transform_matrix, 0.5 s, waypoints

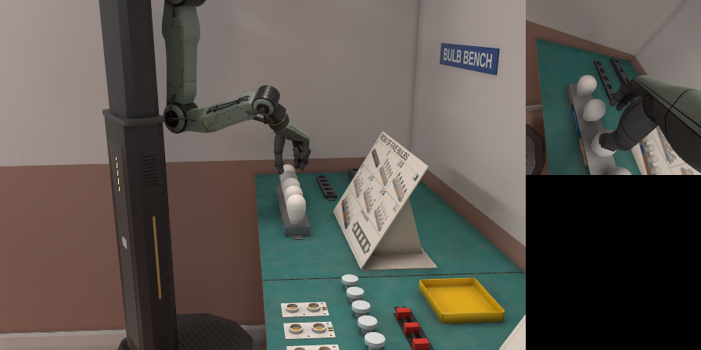R 322 -214 145, 0 -1 -100, 97 23 0, 66, tips 20 14 148, 31 98 150, 8 99 150, -13 48 80. Base. Camera -605 -1590 593, 49 82 -28, 86 -52 -2
matrix: -0.227 0.974 -0.002 0.322 0.974 0.227 -0.008 -0.214 -0.007 -0.004 -1.000 0.145; gripper: 0.066; thumb: 0.020 0.014 0.148; index: 0.031 0.098 0.150; middle: 0.008 0.099 0.150; ring: -0.013 0.048 0.080
base: 0.000 0.000 0.000

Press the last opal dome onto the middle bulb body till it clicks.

matrix: -0.542 0.840 0.002 0.380 0.840 0.542 -0.004 -0.111 -0.004 -0.001 -1.000 0.142; thumb: 0.020 0.013 0.148
